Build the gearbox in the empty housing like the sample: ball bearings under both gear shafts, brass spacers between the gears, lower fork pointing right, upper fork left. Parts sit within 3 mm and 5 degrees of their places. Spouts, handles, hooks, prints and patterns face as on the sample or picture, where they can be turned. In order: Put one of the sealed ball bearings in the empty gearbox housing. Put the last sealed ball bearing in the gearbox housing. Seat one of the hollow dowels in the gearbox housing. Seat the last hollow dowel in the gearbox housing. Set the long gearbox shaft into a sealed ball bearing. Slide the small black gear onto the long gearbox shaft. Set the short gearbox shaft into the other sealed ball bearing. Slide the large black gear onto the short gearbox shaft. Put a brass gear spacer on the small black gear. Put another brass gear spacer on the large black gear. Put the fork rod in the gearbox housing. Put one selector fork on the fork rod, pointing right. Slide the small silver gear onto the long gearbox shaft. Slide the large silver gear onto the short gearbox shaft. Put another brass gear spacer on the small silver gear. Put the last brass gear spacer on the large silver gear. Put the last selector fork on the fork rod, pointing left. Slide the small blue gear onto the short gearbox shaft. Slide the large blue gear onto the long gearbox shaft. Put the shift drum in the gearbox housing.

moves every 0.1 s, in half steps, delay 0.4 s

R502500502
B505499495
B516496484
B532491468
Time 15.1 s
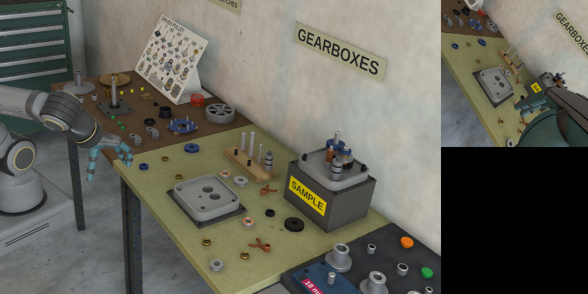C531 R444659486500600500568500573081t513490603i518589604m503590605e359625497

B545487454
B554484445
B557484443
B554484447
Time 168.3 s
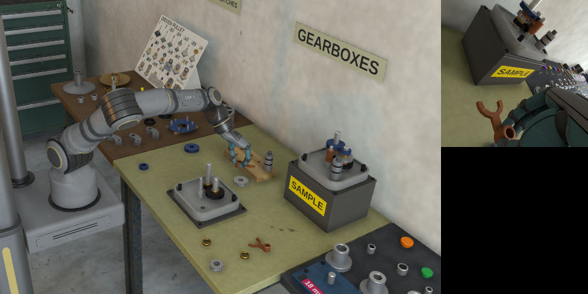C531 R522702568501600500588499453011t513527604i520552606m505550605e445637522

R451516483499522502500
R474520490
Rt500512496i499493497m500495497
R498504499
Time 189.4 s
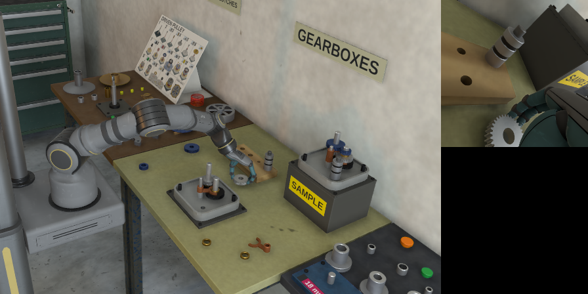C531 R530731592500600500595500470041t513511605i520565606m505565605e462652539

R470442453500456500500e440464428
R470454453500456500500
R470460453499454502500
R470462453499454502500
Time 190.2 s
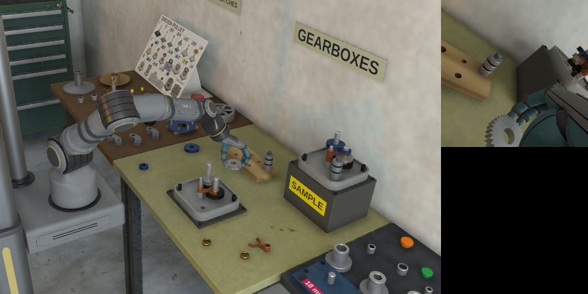C531 R521709579500600500599500513041t513511605i520565606m505565605e445639520

R472466456500456500500
R474472461500460500500e479554437
R479482466500466500500
R486498477500476500500
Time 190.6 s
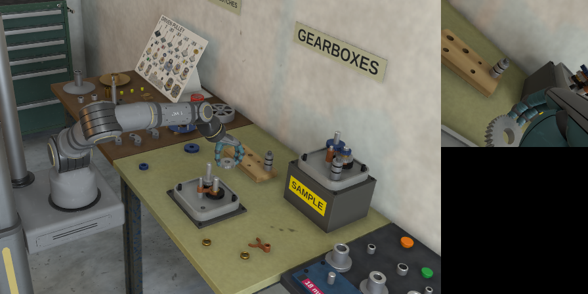C531 R516703571500600500592500539041t513511605i520565606m505565605e437640507

R490512484499484502500
hold
R499506498
hold
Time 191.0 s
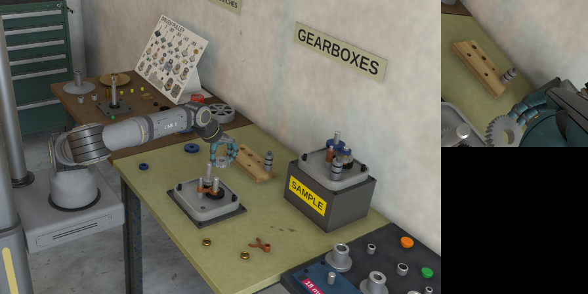C531 R512698564501600500580499560041t513511605i520565606m505565605e432649496

hold
R492502498502500501500
R487504494
R487510494
R492514498501500502500
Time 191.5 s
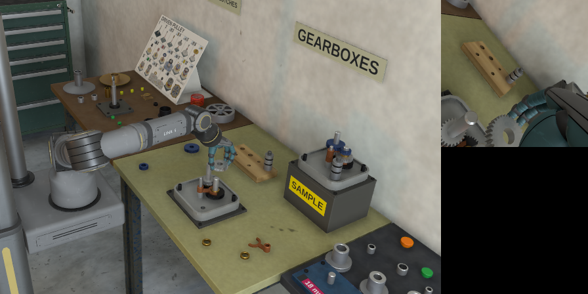C531 R511700562500600500577500564041t513511605i520565606m505565605e432652494

R498526499
R502534501
R502536501
R501528502
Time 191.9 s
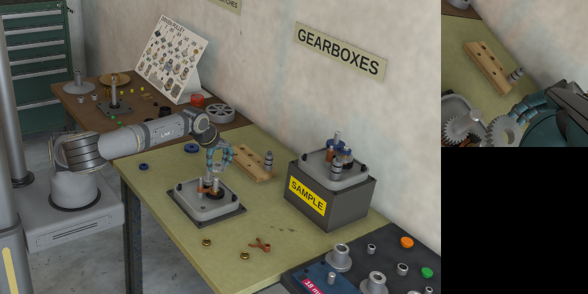C531 R509701561500600501577499564041t513511605i520565606m505565605e430653493

R500520500
R500516500
R500516500
R500520500
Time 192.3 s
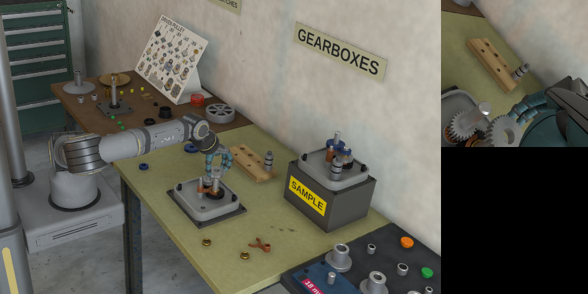C531 R509706561499600501577500564041t513511605i520565606m505565605e431654492

R501528502
R502536501e507510498
R500538500e507512498
R500534500e505510497
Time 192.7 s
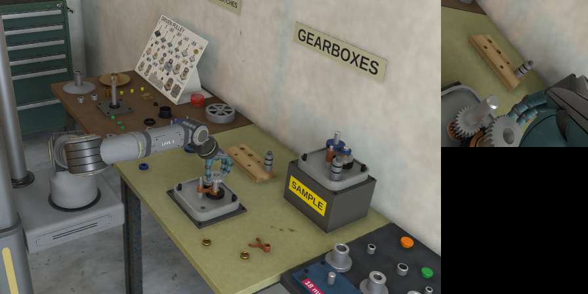C531 R509710561499600501577500564041t513511605i520565606m505565605e431654492

R500526500e504506499
R502520501e506504502
Re502502501
hold
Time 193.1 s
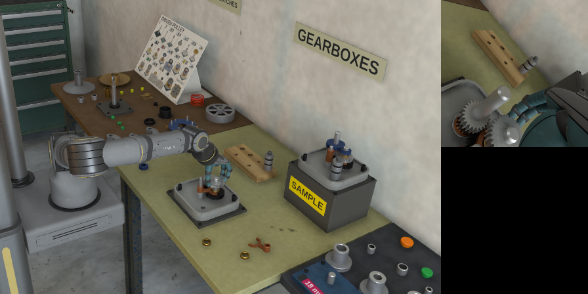C531 R509716561499600501577500564041t513511605i520565606m505565605e432655492

hold
hold
R499500502t500505500i499497500m500497500
Rt499500500i500499500m500499500
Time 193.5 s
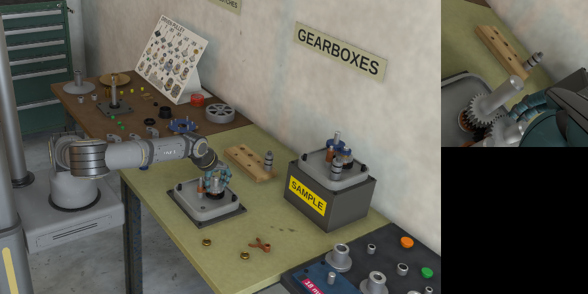C531 R509720561499600501577500564041t513511605i520565606m505565605e433656492

Rt500499500i500501500m500501500
Rt500499500i500502500m500502500
Rt500498500i500503500m500503500
Rt500497500i500503500m500503500
R502500501t500495500i500506500m500506500
Rt500498500
hold
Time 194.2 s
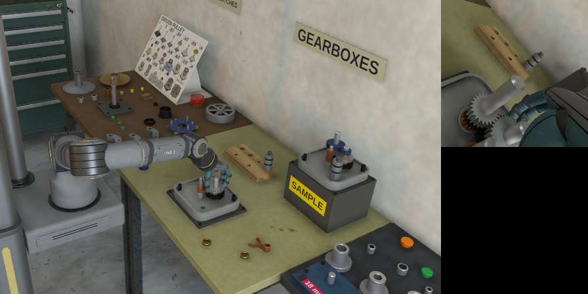C531 R508720562499600501577500564045t513509605i520566606m505567605e433656492

hold
R500492500
R500480500
R506468493500502500500
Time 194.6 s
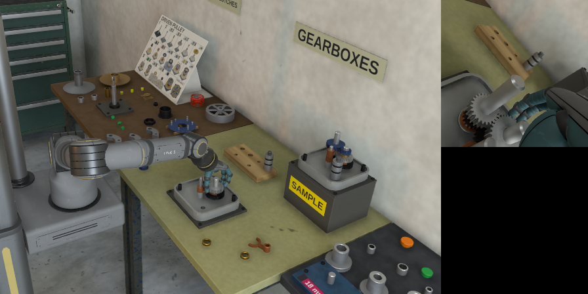C531 R509720562499600501577500564054t513506605i520572606m505572605e433656492

R515464484502504501500
R530476463507510504500
R541494439512516510500e501534484
R549514414515524513500e497546476
R544526396519528514500
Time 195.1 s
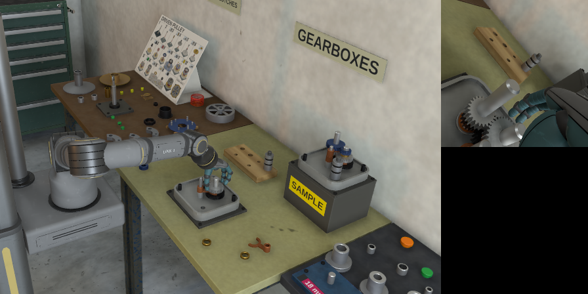C531 R509717561499600501577500564054t513506605i520573606m505573605e432656492

R528532385523532515500
R506534383525534514500
R480534385525534514500
R456534391524532511500e421546466
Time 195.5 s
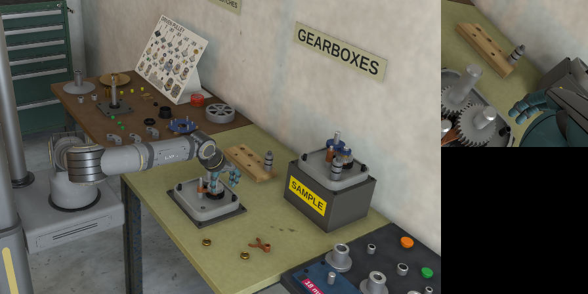C531 R515715552495600507582500557054t513506605i520573606m505573605e432660490

R442532403522530511500
R436532420520526508500
R446532444515518507500
R462534466510512503500
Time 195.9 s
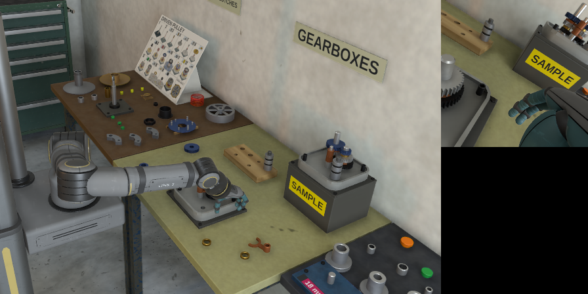C531 R517720532489597523592501539054t513506605i520573606m505573605e425668484

R480526483
R492516493
hold
hold
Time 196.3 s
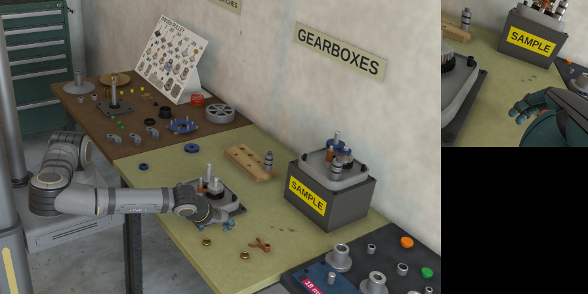C531 R506726518489592538597502524054t513506605i520573606m505573605e410675480

hold
hold
hold
R501500502
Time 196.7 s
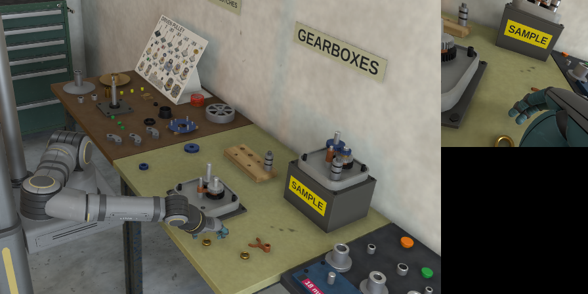C531 R504730515490591539598502522054t513506605i520573606m505573605e406677479

hold
hold
Ri499501500m500499500
Rt500496500i498505500m499490497
Rt500490500i496511500m499472483
Rt500486499i494514498m500467467
Rt500487499i494511498m501476465
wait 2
Rm500499495
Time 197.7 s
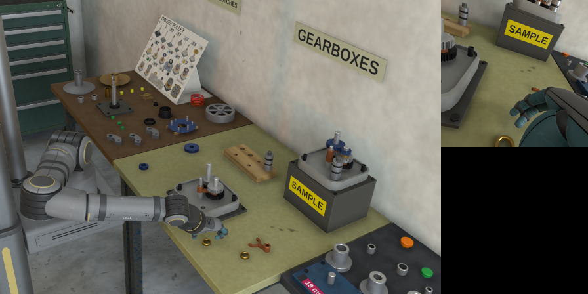C531 R504730515490591539598502522055t513502605i518578606m504560601e407676479

Rm500500496
R501500502t500505501i500491499
R501504502t500509500i500484492
R501508502t500512496i500484489
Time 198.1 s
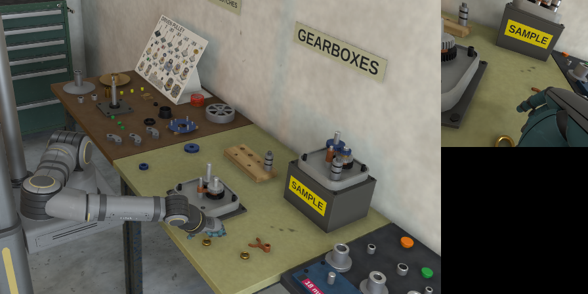C531 R504730515490591539598502522061t513490603i513589604m505537567e407676479

R502510501t500513489i501489489
R502510501t500512487i501491493
R502510501t500510490i500497497
R501510502t500507495i500497499
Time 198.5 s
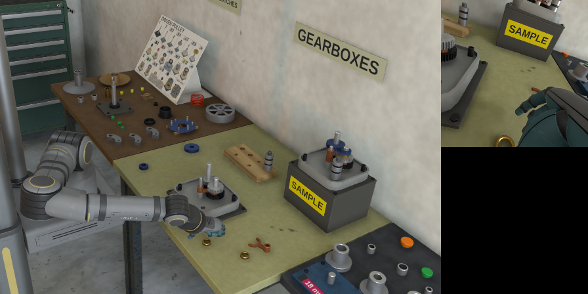C531 R504730516490591539598502522051t513494604i512579603m505537563e407676479

R501510502t500503498i500498500
R501510502t500502500i500499500
R501510502t500503500i500497500m500500499
R502510501t500501500i500499500m500500499
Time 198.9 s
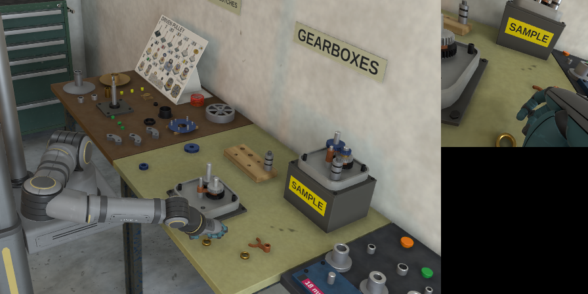C531 R504732515490591539598502522029t513510592i513566591m505537563e407677479

R502510501i500498500
R500510500t501504499i501495499m500500498
R499510502t500501500i500501500m500500501
R499510502i500502500m500500501
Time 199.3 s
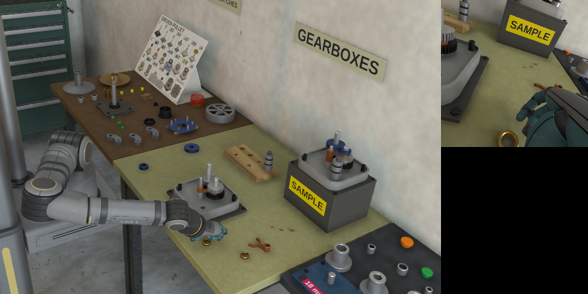C531 R504733516490591539598502522024t513514591i513564591m505537562e407678479

R501510502
R502510501t500499500
R502510501e498510499
R502508501e498510499
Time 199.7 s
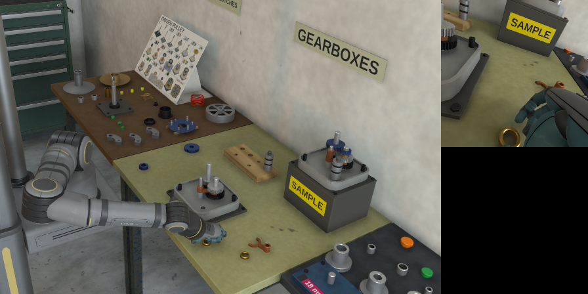C531 R504735516490591539598502522020t513516590i514561591m505537561e407678479

hold
hold
R500504500i499500501
hold
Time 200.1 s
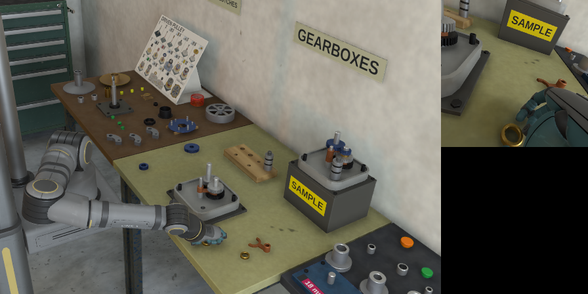C531 R504737516490591539598502522022t513515590i514564591m505537562e408679479

hold
Rt500502500i500498501
Rt500504500i500496501
hold
Rt500504501i500496501
Ri500496501
R501504502i500496500
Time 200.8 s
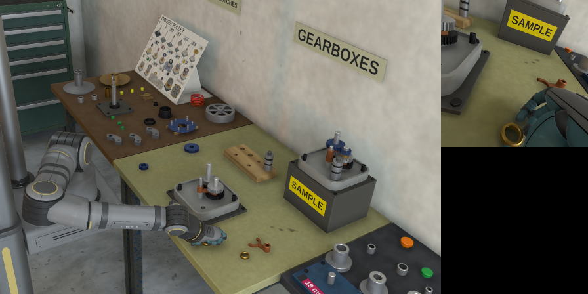C531 R504737516490591539598501522021t513516590i514563591m505537562e407680479

Rt500503500i500495500
Rt500503500i500495500
Rt500500499i500499500
Rt500500499m500500498
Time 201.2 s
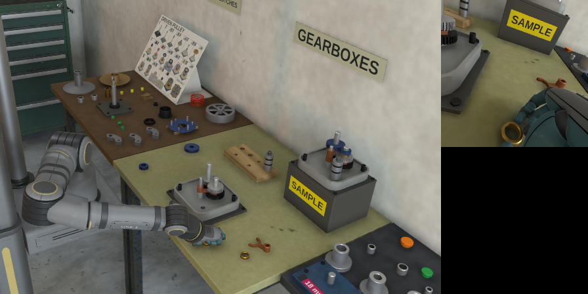C531 R504737515490591539598501522015t514520591i514558591m505537562e407680479

Rm500500497
Rt500503500i500498500
R499502502m500500497
R499496502
R501488504
